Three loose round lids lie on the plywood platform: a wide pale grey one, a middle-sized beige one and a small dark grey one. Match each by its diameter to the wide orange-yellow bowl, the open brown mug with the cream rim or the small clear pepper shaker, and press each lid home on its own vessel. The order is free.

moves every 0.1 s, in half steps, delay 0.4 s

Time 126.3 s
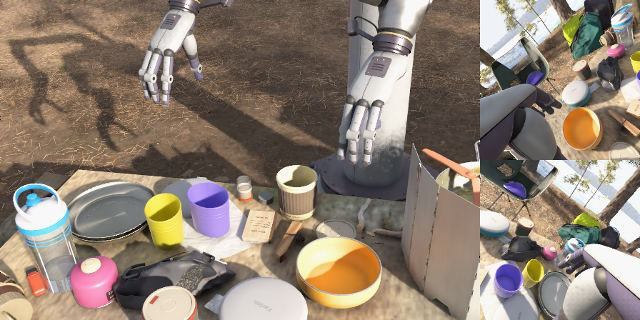C532 R462611504499600500445499416106t516488636i528615637m506616638r482616634 L549620452500600500555500583105t517512636i528385637m505384638r482384634

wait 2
Rr501490502
Rr504459498
Rr506431479
Rr505430459
Rr503456463
Rr501481472
Rr500494487
Rr500497492
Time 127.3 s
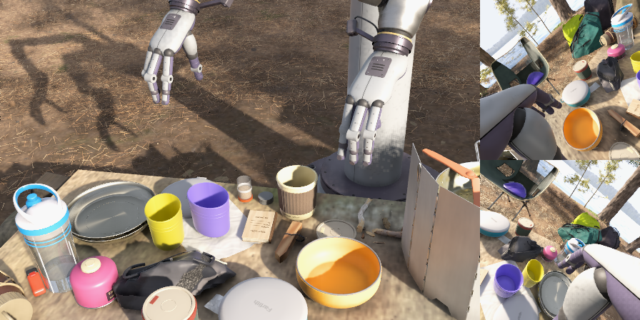C532 R462611504499600500445499416106t516488636i528615637m505616638r487562626 L549620452500600500555500583105t517512636i528385637m505384638r482384634

hold
Lr501510502
Lr504541499
Lr506569479
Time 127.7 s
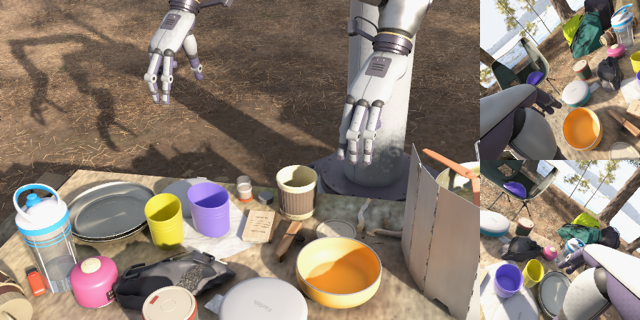C532 R462611504499600500445499416106t516488636i528615637m506616638r489532591 L549620452500600500555500583105t517512636i528385637m505384638r482384634

Lr505570459
Lr503544463
hold
Lr500505490
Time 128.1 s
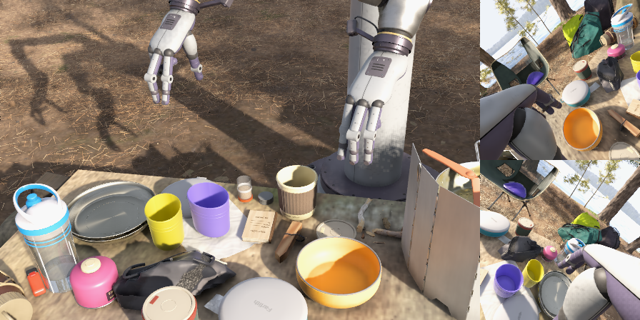C532 R462611504499600500445499416106t516488636i528615637m506616638r489531588 L549620452500600500555500583105t517512636i528385637m505384638r485408636

Lr500504491
L492514511500506500500t500494501i499506501m500506500
L478536529500514500500t500489501i499511501m500512500
L468560543497520499500t500488501i499513500m500512500
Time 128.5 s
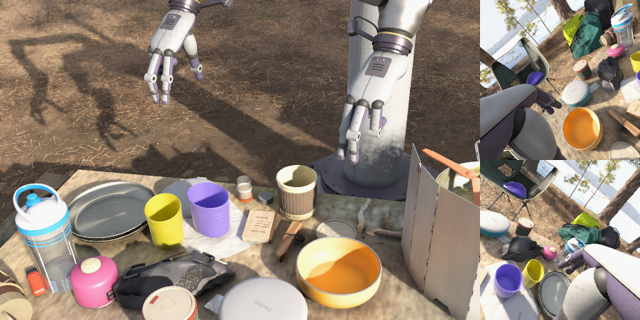C532 R462611504499600500445499416106t516488636i528615637m506616638r489531588 L549620452500600500555500583105t517512636i528385637m505384638r489466597

L463576547496522500500t500488500i499510500m500512500
L468586543498520501500t500493500m500505500
L475594535498518501500t500490501i500503501m500506500r500500498
L486592521498512501500t500498500i500501500m500502500r500500499
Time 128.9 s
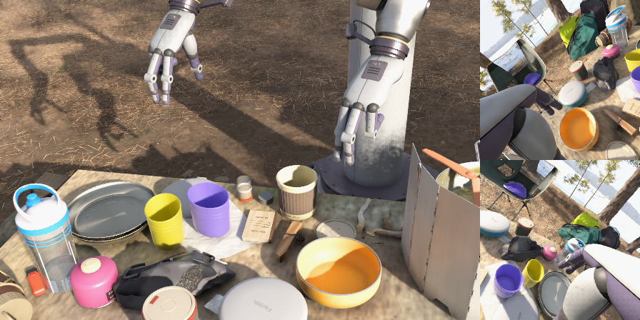C532 R462611504499600500445499416106t516488636i528615637m505616638r489531588 L546625456501600500561500579095t517505637i528393638m506392638r489470589

L493582508t500498500i500502500m500504500
L499558503i500501499r500500501
L500524500i500502500
Lt500495500m500503500r500499500
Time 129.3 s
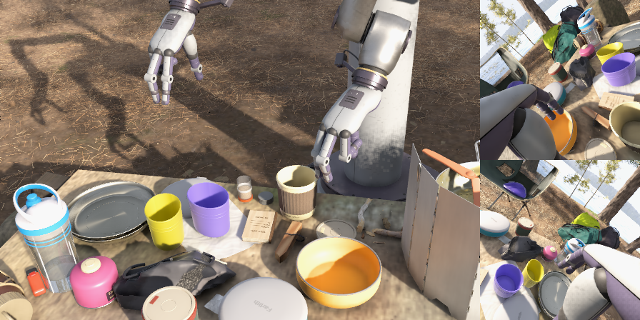C532 R462611504499600500445499416106t516488636i528615637m506616638r489531588 L540644464501600498572501570076t517493637i527401639m505401638r489470588

Lt500483499i499507500m500509499r500501496
Lt500498500i500501500m500502500r500500499
L502516499t500505500m500498500r500500501
L503542501
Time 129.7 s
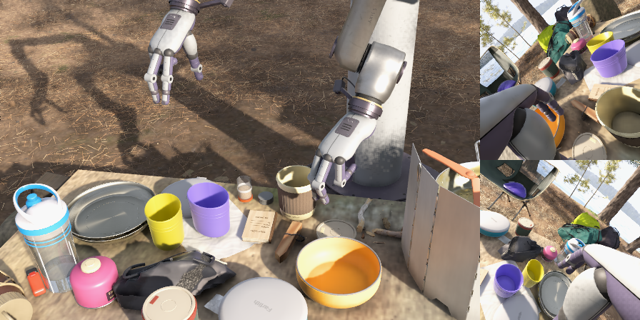C532 R462611504499600500445499416106t516488636i528615637m505616638r489531588 L539654465500600498572501569073t517493637i527402638m506404638r489470588

L504566500
L504578500
L503574501m500499500
L503560501
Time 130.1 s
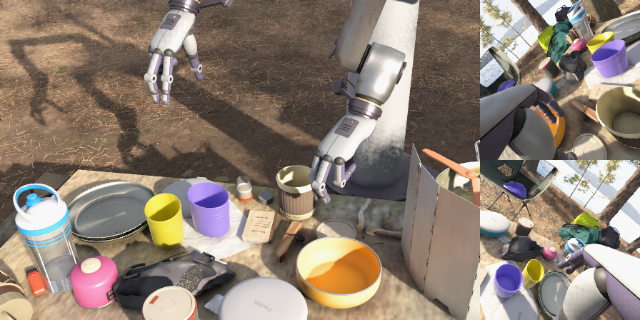C532 R462611504499600500445499416106t516488636i528615637m506616638r489531588 L539657465500600498572501569067t517489637i527405638m506406638r489470587

L500538500500500500500
L500516500
hold
hold
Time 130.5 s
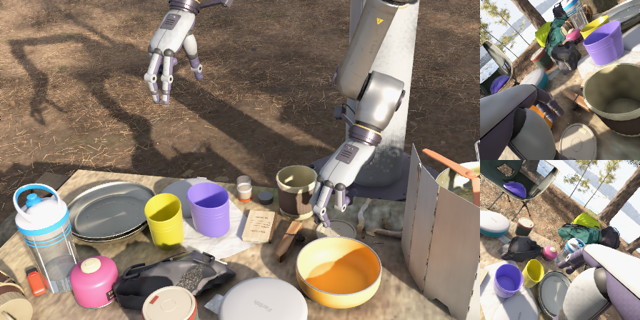C532 R462611504499600500445499416106t516488636i528615637m506616638r489531588 L540672465500600498572501569072t517493637i527404638m506405638r489469588

hold
L500502500
L500506500
L500510500
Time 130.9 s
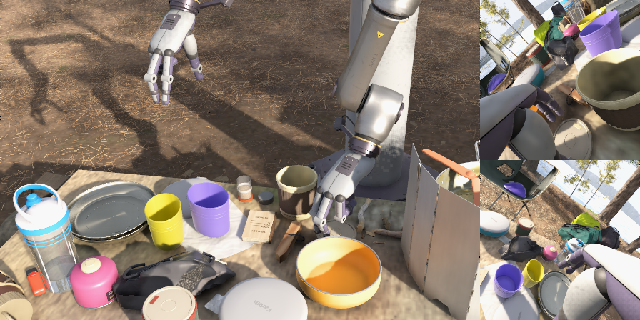C532 R462611504499600500445499416106t516488636i528615637m506616638r489531588 L540675465501600498572501569072t517493637i527404638m505404638r489469588

L500510500
L500510500
L500510500
L500510500
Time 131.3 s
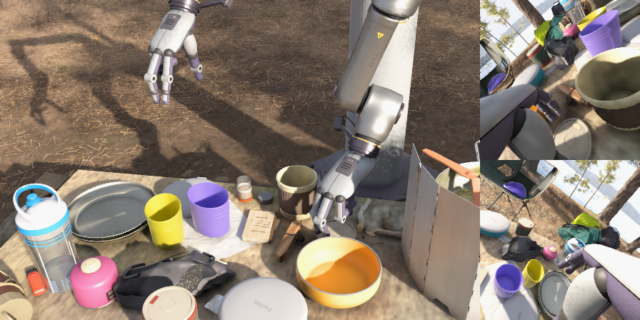C532 R462611504499600500445499416106t516488636i528615637m506616638r489531588 L540676465500600498572501569072t517493637i527404638m505404638r489469588

L500510500
L500508500
L500504500
hold
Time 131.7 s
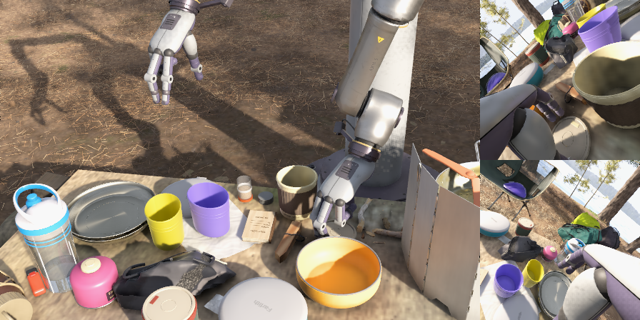C532 R462611504499600500445499416106t516488636i528615637m506616638r489531588 L540679465500600498572501569072t517493637i527404638m506404638r489469588

hold
hold
L500504500
L500508500
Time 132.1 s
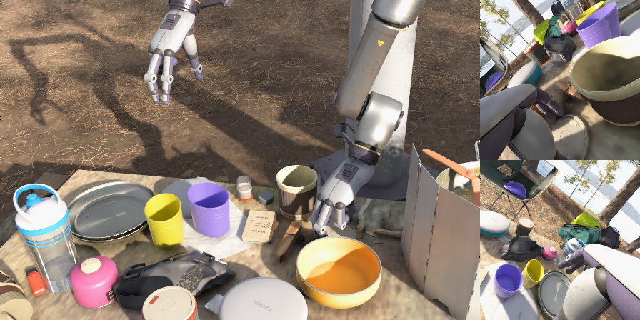C532 R462611504499600500445499416106t516488636i528615637m506616638r489531588 L540680465501600498572501569072t517493637i527404638m505404638r489469588

L500510500
L500500500
Lt500497500m500501500
Lt500493500i500502500m500504500r500501496
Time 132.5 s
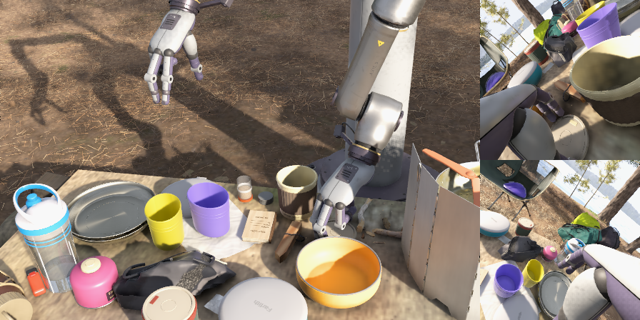C532 R462611504499600500445499416106t516488636i528615637m505616638r489531588 L540680465500600498572501569072t517493637i527404638m505404638r489469588

Lt500492500i500503500r500502495
Lt500493500
Lt500493500i500504500r500501495
Lt500493500i500504500m500504500r500501495
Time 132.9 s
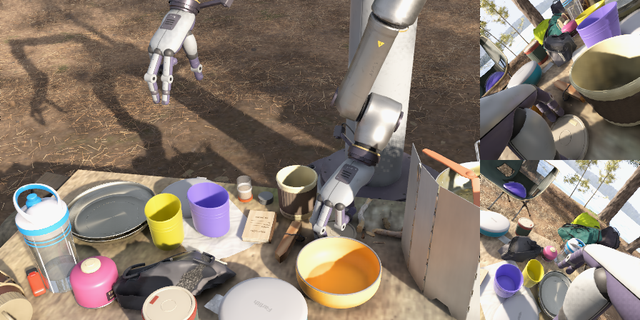C532 R462611504499600500445499416106t516488636i528615637m506616638r489531588 L540680465501600499572501569072t517493637i527404638m506404638r489469588

Lt501492499i500506499m500506499r500501495
Lt501491499i500506499m500507499r500500496
Lt501490499i500506500m500508499
Lt501489499r500499499
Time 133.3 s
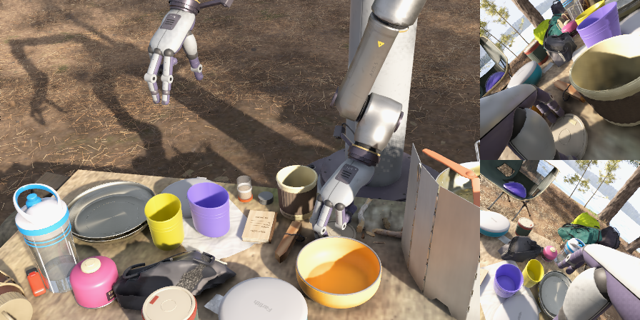C532 R462611504499600500445499416106t516488636i528615637m505616638r489531588 L540680465500600498572501569064t516487637i526406638m505407638r489471582

Lt501488499i500504500m500509499
Lt501487499i500505500
Lt501486498m500510498
Lt501484498i500506499r500500499
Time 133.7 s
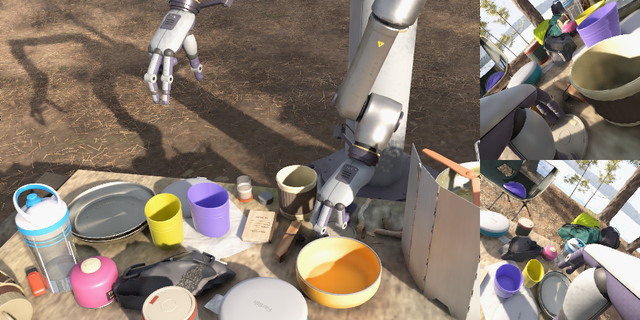C532 R462611504499600500445499416106t516488636i528615637m505616638r489531588 L540680465500600498572501569060t517486637i526411638m505408638r489472577

L501500502
Lt501482498i500507499m500511498r500500498
hold
Lt501480498i499508500m500512498r500500498
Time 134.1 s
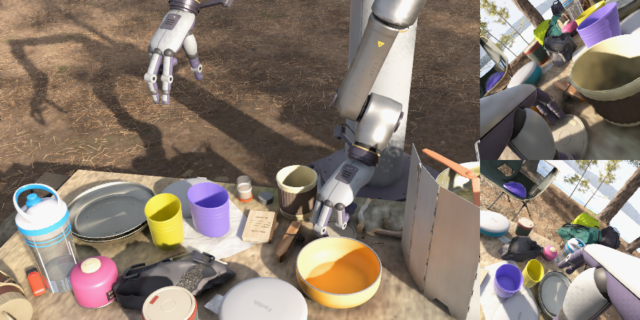C532 R462611504499600500445499416106t516488636i528615637m505616638r489531588 L540680465500600498572501569060t517486637i526411638m506408638r489471577

Lt501479497m500513497
L500498500t501478496i499509499r500501498
L500482500t502477496m500514497
L500460500t502476496i499510499r500500498
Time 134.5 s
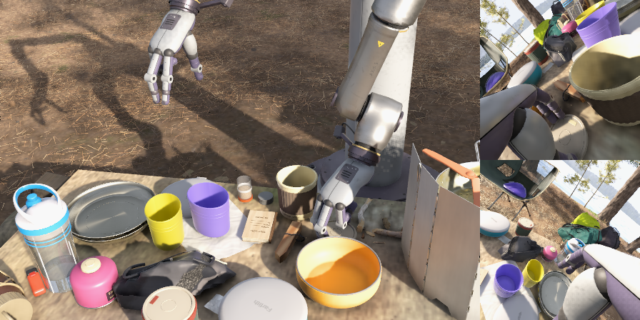C532 R462611504499600500445499416106t516488636i528615637m506616638r489531588 L540680465500600498572501569060t517486637i526411638m506408638r489471575

L500436500t502474496m500515497r500500498
L498418501
L496404504t502472495i499512499m500516496
L488402512
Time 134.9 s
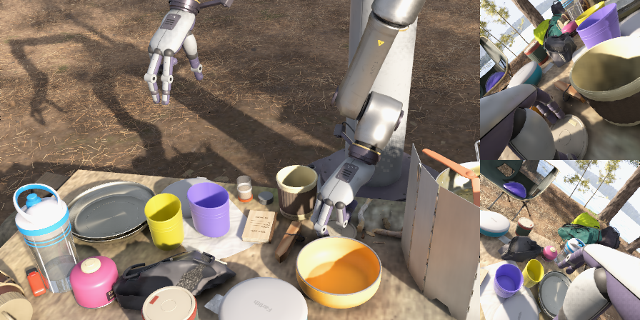C532 R462611504499600500445499416106t516488636i528615637m506616638r489531588 L540677465500600498572501569060t516486637i526411638m506408638r489472573

L468426534t502471494i499513498m500517496r500500499
L446456558
L436486569501498497500
L434498570
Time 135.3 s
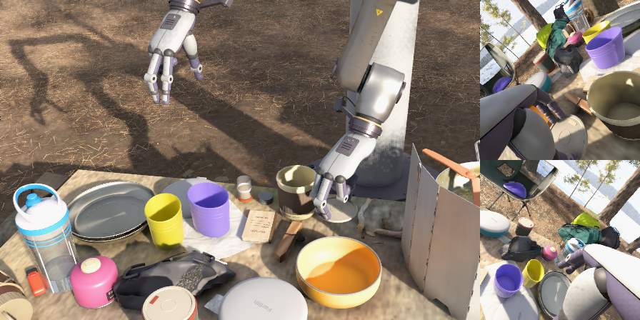C532 R462611504499600500445499416106t516488636i528615637m505616638r489531588 L539659466500600498572501569060t516486637i526411638m505408638r489472572

L446508558500500500500
L464512540
L478508524
hold
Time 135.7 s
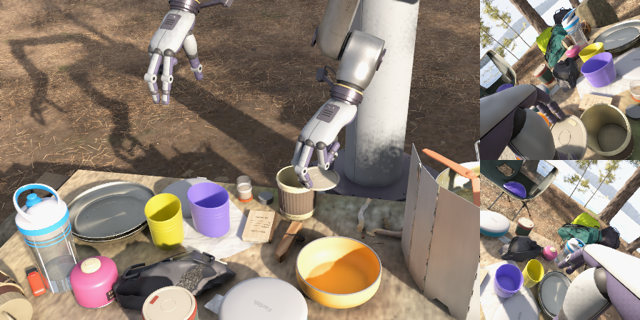C532 R462611504499600500445499416106t516488636i528615637m505616638r489531588 L528651478501600498571500570059t516486637i526411638m506408638r489472571

hold
hold
L500502500
L501506502
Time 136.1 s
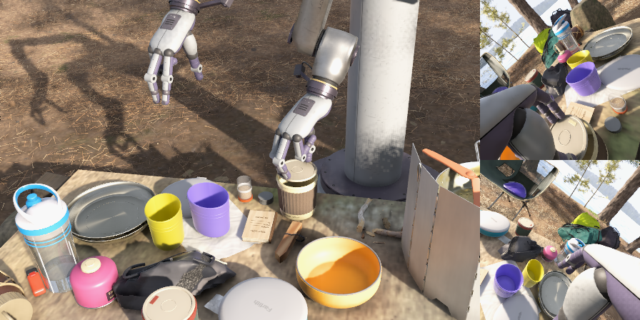C532 R462611504499600500445499416106t516488636i528615637m506616638r489531588 L521653485501600498571501570059t516486637i526411638m506408638r489472571

L504508503
L504510503
L502510504
L502510504
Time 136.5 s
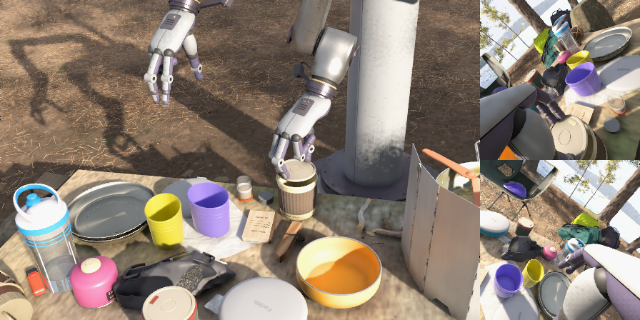C532 R462611504499600500445499416106t516488636i528615637m506616638r489531588 L521653485501600498572501570059t516486637i526411638m506408638r489472571

L502508504
L503508501
L500510500
L501510502
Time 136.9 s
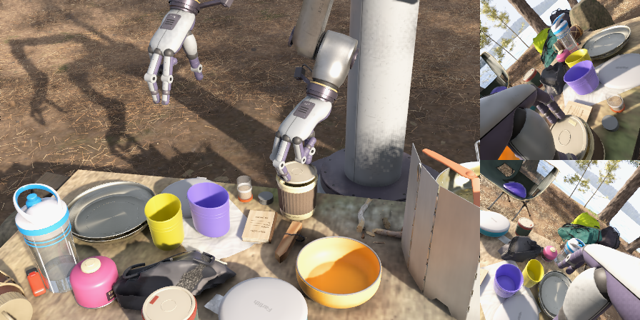C532 R462611504499600500445499416106t516488636i528615637m506616638r489531588 L522655486501600498572501570059t516486637i526411638m506408638r489472571

L504514503
L507518505
L507522505
L508524507
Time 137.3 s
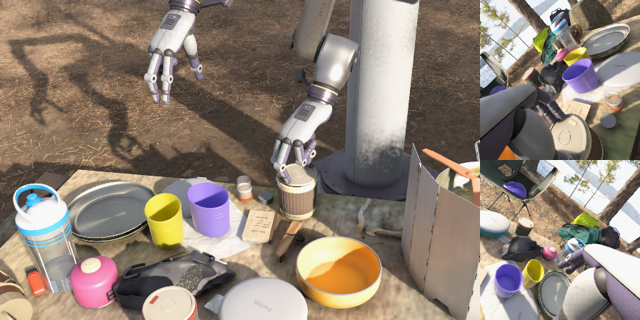C532 R462611504499600500445499416106t516488636i528615637m506616638r489531588 L522656486501600498572501570059t515486637i526412638m506409638r489472571

L509528509
L509530509
hold
hold
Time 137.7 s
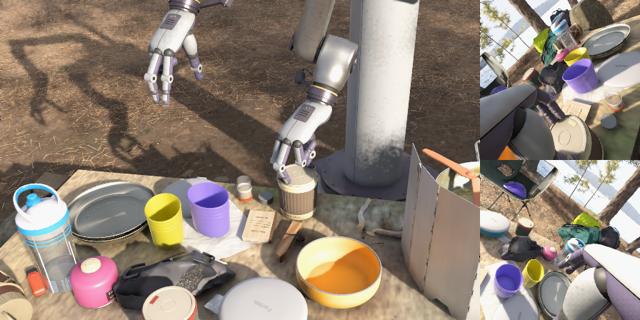C532 R462611504499600500445499416106t516488636i528615637m506616638r489531588 L522657486500600497571502570060t515487637i526412638m506409638r489472571

Rt500504501i500496501m500496500 L507514505t503472495i499511499m500515497
Rt500510501i499490501m500490500 L504502503t503484499i500503500m500508499r500500506
Rt500511501i499487500m500488500 L503500501t502502501i501494501m500497500r500499512
Rt500513500i499489500m500488500 L500500500t501510500i501489500m500492500r500499513
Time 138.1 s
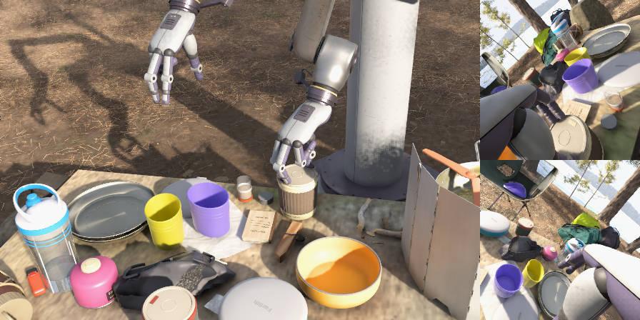C532 R462611504499600500445499416106t516488636i528615637m506616638r489531588 L522657486501600497571502570060t515487637i526412638m505409638r489472571

Rt500511500i499490500m500488500 Lt501512500i501488500m500491500r500498511
Rt500511500i499489500m500488500 L500498500t500514499i501490499m500494500r500498507
Rt500513500i499490500m500488500 L503480501t500509499i500497500
R504502500t500505500i499491500m500494500 L505456502t500503500
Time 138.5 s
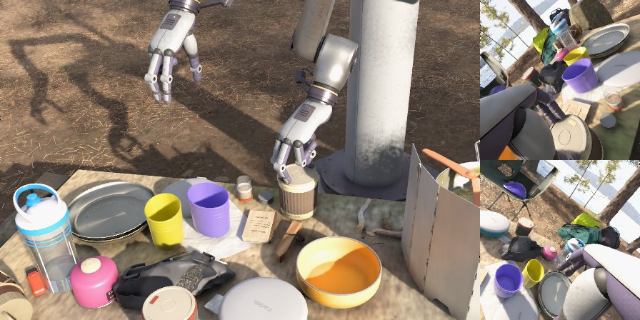C532 R462611504499600500445499416090t517498637i527603638m506606638r489531588 L522656486501600498572501570061t516486637i526410638m505407638r489471579

R525516497501496502500t500503500i500496500m500495500 L521440503500502500500t500498500i500502500
R547534492502492504500t500503500i500497500m500496500 L544436507502504499500
R565546488502490504500m500497500 L567440509503504501500i500501500
R574552488502490504500t500501500i500498500 L579448510503504501500t500499500
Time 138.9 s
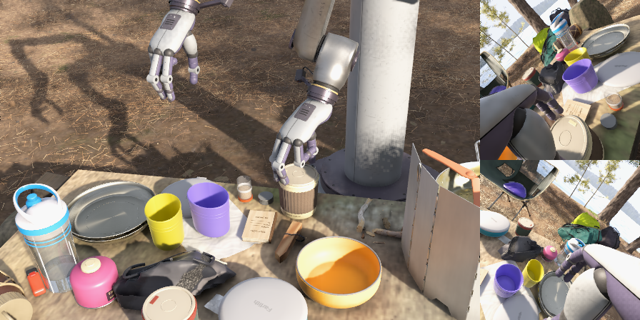C532 R462611504499600500445499416063t517512637i526591638m506591638r489531588 L522653487501600498572501570084t516500636i527399638m506400638r489469588

R581556487503488505500t500508499i500494499m500495499r500499497 L586452511502506499500
R581558487503488505500t500501500i500499500m500499500r500499500 L587454513502506499500
R578560486503488505500r500500501 L587454513502506499500
R576562487503490505500m500502500 L584454512502506499500
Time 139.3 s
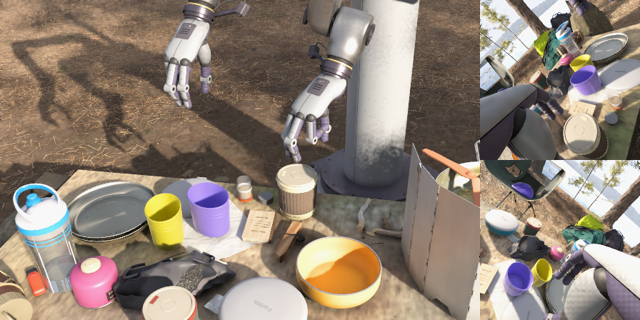C532 R473619502497600501450499413056t517515637i526588638m505587638r489531588 L533640488500600499573500568080t517497637i527400638m506400638r489469588

R570568488502490504500 L577460511502506499500
R563576491502490504500m500501500 L564468508
R547582492501492502500 L536482505502502499500
R537588493501494502500
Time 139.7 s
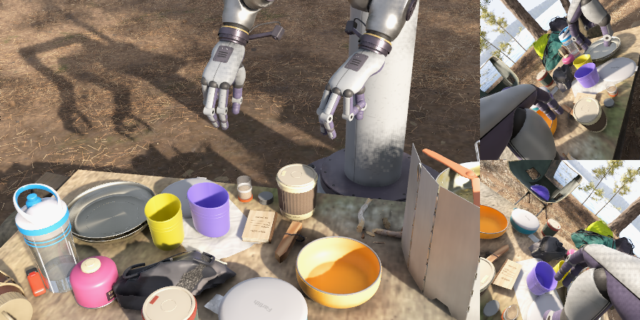C532 R490632499493600503458500409052t517517637i526586638m505586638r489530588 L551630491500600500576500565080t517497637i527400638m506400638r489469588

R519582497
R506570499
R500540500
R500512500 L500500500
